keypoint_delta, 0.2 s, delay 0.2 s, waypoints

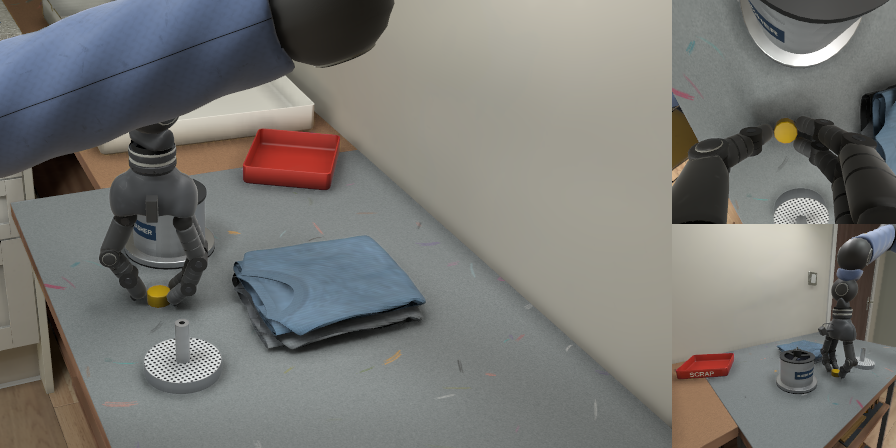R -205 749 1186, 0 100 0, 99 0 10, 28, tips 0 -26 177, 15 25 178, -15 24 178. Camera 776, 2 48 88, 100 -5 0

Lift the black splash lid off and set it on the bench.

R500430510487500499513500501t500494500i500506500m500507500
